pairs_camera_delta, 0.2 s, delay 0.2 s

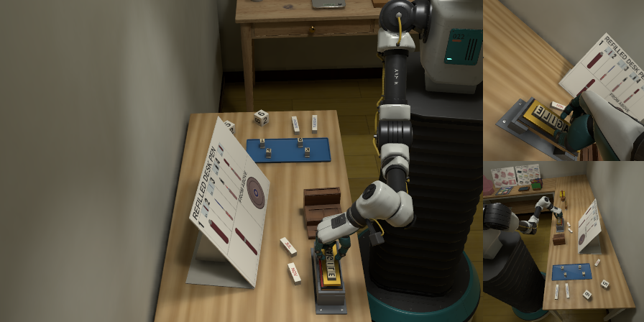R 231 248 1437, 3 75 66, -100 1 5, 12, tips 15 27 124, 16 66 125, 6 43 74, -10 40 66, -21 39 59. Base. Camera 1237, -5 -76 -65

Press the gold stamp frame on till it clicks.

position x=+0 y=+2 z=+2 grip=+1 thumb thumb_x=-1 thumb_y=+0 thumb_z=+0 index index_x=-1 index_y=+1 index_z=+0 middle middle_x=+0 middle_y=+0 middle_z=+0 ring ring_x=+0 ring_y=+0 ring_z=+0 little little_x=+1 little_y=+0 little_z=+0 | base forward=+0 left=+0 turn_left=+0.0
